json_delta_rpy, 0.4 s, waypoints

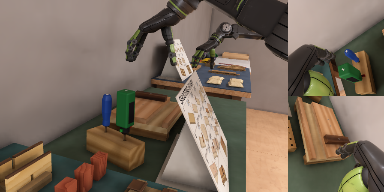R 490 -253 234, 5 8 -100, 50 86 9, 96, tips 15 -12 123, 23 106 124, 6 106 125, -10 40 66, -21 39 59. L 440 395 322, 1 0 -100, -98 -20 -1, 96, tips 15 12 123, 21 -106 124, 4 -106 125, -13 -107 122, -28 -104 102. Base. Camera 104 1025 408, 47 -84 -26, -86 -51 7

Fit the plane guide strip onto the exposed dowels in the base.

{"done": true}
